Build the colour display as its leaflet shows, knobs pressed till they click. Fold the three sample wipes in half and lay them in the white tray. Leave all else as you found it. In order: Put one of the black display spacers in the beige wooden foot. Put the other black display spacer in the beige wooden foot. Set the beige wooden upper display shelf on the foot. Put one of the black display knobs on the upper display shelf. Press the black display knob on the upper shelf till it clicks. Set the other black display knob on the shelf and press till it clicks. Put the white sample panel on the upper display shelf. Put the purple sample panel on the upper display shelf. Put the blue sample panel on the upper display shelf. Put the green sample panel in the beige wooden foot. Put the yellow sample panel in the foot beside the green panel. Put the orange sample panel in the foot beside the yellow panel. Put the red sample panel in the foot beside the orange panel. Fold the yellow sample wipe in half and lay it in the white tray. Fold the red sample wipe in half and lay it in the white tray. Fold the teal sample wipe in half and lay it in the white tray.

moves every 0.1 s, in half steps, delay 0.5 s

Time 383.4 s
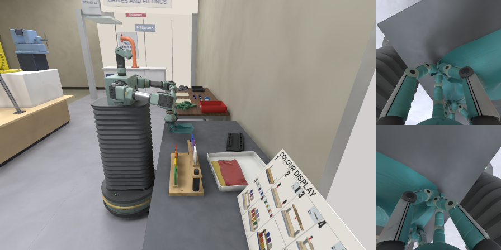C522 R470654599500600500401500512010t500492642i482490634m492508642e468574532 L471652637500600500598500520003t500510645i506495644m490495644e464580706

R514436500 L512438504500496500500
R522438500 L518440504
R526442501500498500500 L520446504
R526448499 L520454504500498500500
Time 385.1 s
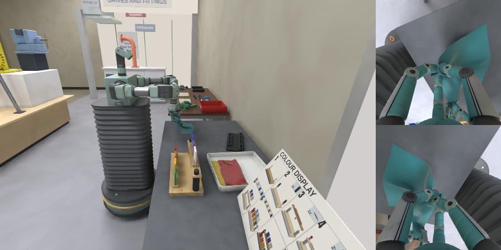C522 R478633600500600500401500512010t500493642i482490633m492507642e468559531 L478632638500600500597500524003t500510646i506495644m490495644e464566707

R530440501 L528440501
R534428501 L534430501
R538426501 L536428503
R540424503 L538426503
R540424503 L540426501500498500500
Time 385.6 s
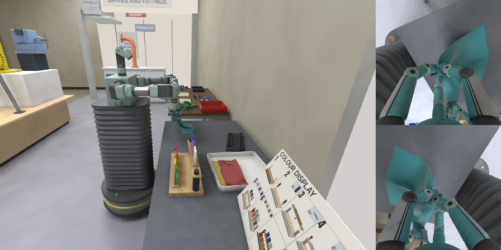C522 R479631600500600500401500512010t500493642i482490633m492507642e468558531 L479630638500600500597500524003t500510646i506495644m490495644e464565707

R542426503 L540426501
R544426503 L542428501
R546430501 L546430501
R550432501 L550432501
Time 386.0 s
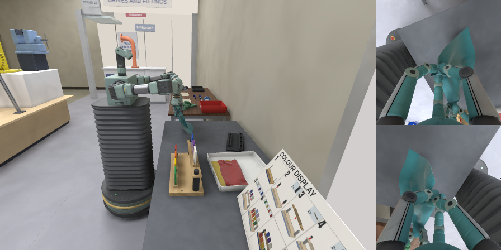C522 R485619600500600500401500511010t500493642i482490633m492507642e467550533 L485618639500600500597500524003t500510646i506495644m490495644e464556706

R552434501 L552434501500498500500
R556436503 L554436501
R558438501 L558440503
R560442503 L560442503
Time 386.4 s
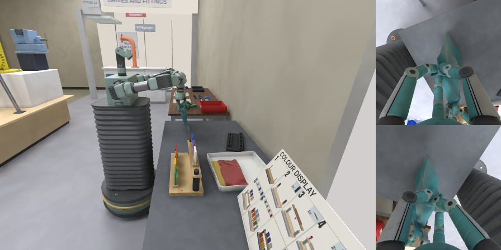C522 R492609600500600500401500511010t500493642i482490633m492507642e467544534 L491608639500600500597500525003t500510646i506495644m490495644e464551704

R562444501 L562444503500498498500
R564446501 L564446501
R566446501 L564448501
R564450501 L564448501
